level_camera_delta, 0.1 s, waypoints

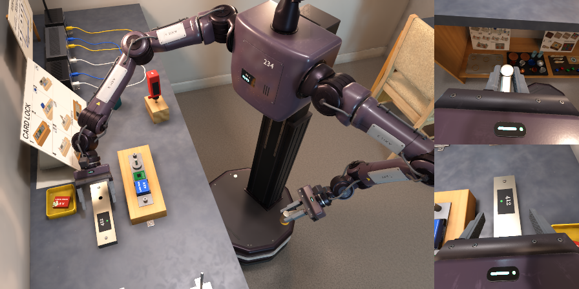R -338 1009 577, 25 65 -72, -95 0 -32, 86. L 295 1037 563, -79 57 -21, -25 0 97, 23. Base. Camera 1066, 4 77 64, 100 -5 0

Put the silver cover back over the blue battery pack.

R501504498500500500501 L500500500500500500477 B501500501
